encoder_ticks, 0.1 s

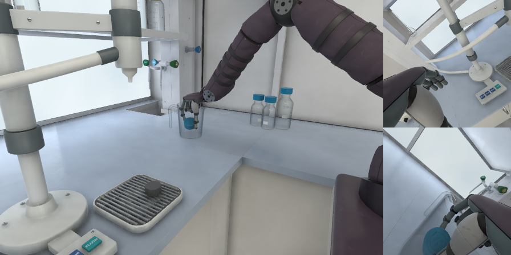R joints -14 48 -40 94 -13 -18 15, 757 -418 74, 33 -14 -93, 92 -16 35, 40, tips 19 -13 141, 21 53 140, 5 31 67, -9 29 61, -21 30 56. L joints -14 -22 -13 111 -26 54 3, 434 394 381, 0 0 -100, -100 0 0, 114, tips 15 24 137, 21 -109 141, 4 -109 141, -13 -110 136, -28 -111 118. Torso joints 528. Camera 222 401 358, 50 -80 -31, -85 -53 0
1889,2594,1597,3115,1901,1843,2218,40,19,-13,141,21,53,140,5,31,67,-9,29,61,-21,30,56,1884,1798,1903,3311,1748,2666,2079,114,15,24,137,21,-109,141,4,-109,141,-13,-110,136,-28,-111,118,528

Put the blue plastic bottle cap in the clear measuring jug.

1889,2594,1597,3115,1900,1843,2218,38,15,-15,141,21,50,139,5,31,67,-9,29,62,-21,30,56,1884,1798,1903,3311,1748,2666,2079,114,15,24,137,21,-109,141,4,-109,141,-13,-110,136,-28,-111,118,528
